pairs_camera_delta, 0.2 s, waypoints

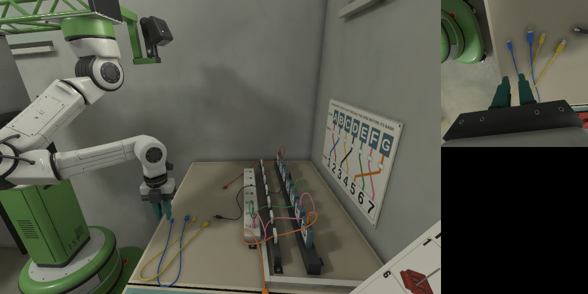R -184 220 660, 7 93 36, 100 -6 -3, 20. Base. Camera 514, -6 -93 -36

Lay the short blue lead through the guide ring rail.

position x=+6 y=+38 z=+11 rotation rx=-0.2 ry=-3.3 rz=-1.3 grip=-7 | base forward=+0 left=+0 turn_left=+0.0
